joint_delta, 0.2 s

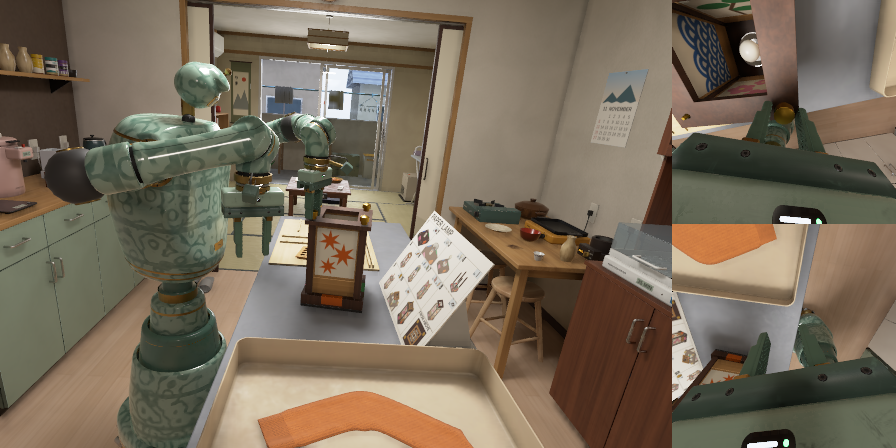R joints 118 75 -96 105 -127 129 43, 420 -419 1120, 0 0 -100, -86 -51 0, 40. L joints 117 -11 -100 60 -100 107 18, 474 -105 1117, -1 0 -100, -29 -96 1, 33. Torso joints 344. Base. Camera 669 -1091 1405, -12 95 -30, 99 15 7

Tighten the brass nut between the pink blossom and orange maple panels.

L496496506496487507799500 B500500500
